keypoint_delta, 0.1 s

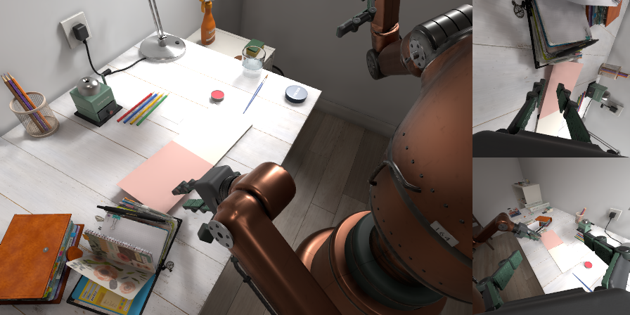R 194 293 639, -80 38 -47, -55 -14 82, 138. L -74 585 333, -55 75 37, -58 -66 47, 30. Camera 640, 6 79 61, 100 -7 0

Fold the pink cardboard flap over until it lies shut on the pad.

R500500500 L488515508499499500499499500
